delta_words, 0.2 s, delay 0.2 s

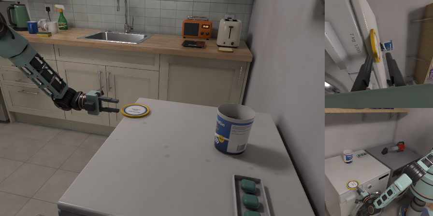R -152 401 816, 97 0 -22, 0 -100 0, 30. Camera 415, 2 44 90, 100 -4 0

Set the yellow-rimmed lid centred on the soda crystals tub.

R right 6 down 4 near 1 tipaway 0
